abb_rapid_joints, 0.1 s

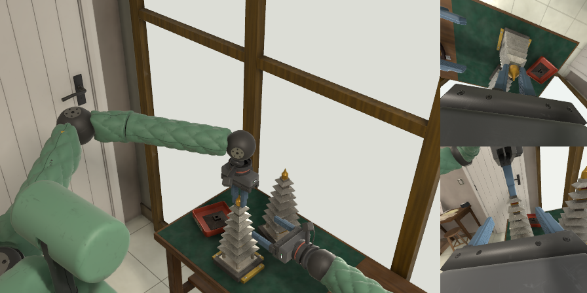R joints 89 63 -108 119 -145 -23 -137, 704 -124 245, 28 96 0, 96 -28 0, 88. L joints 101 28 -95 103 99 -88 -116, 739 -10 276, 0 0 -100, 19 98 0, 22. Torso joints 644. Camera -351 -586 1314, 71 42 -56, 51 -86 -1
T_ROB_R: MoveAbsJ [89.5,62.6,-108.3,119.0,-145.3,-22.6,-137.2], vmax, fine, tool0;
T_ROB_R: g_MoveTo 88.2;
T_ROB_L: MoveAbsJ [100.8,27.9,-94.8,102.7,98.9,-88.1,-116.5], vmax, fine, tool0;
T_ROB_L: g_MoveTo 21.7;
Set_torso [643.9];

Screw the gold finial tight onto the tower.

T_ROB_R: MoveAbsJ [89.4,62.6,-108.3,119.0,-145.2,-22.6,-137.3], vmax, fine, tool0;
T_ROB_L: MoveAbsJ [99.7,27.8,-93.6,102.8,98.0,-88.9,-140.7], vmax, fine, tool0;
T_ROB_L: g_MoveTo 45.8;
Set_torso [645.1];
